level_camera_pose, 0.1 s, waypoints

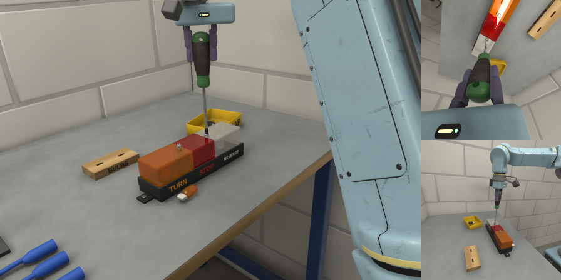R -37 116 634, 0 100 0, -100 0 3, 31. Camera 352, -2 42 91, 100 5 0
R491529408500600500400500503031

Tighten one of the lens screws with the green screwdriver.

R491529408500600500402500479022
